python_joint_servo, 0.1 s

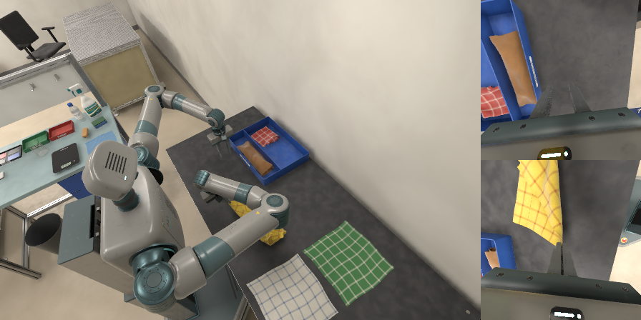R joints 78 -12 -104 118 61 -94 38, 341 166 70, 26 5 -96, -96 -6 -26, 2. L joints 98 79 -109 128 84 -80 -30, 426 424 130, 0 0 -100, -98 -18 0, 39. Torso joints 752. Base. Camera 320 -497 1150, 12 63 -77, 93 -35 -13
right.servo_j([1.366, -0.211, -1.812, 2.063, 1.067, -1.636, 0.672])
right.gripper.move(0.002)
left.servo_j([1.703, 1.375, -1.896, 2.243, 1.464, -1.400, -0.516])
left.gripper.move(0.039)
torso.move(0.752)
base.move(0.000, 0.000, 0.000)

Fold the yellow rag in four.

right.servo_j([1.343, -0.247, -1.872, 2.097, 0.983, -1.685, 0.778])
right.gripper.move(0.000)
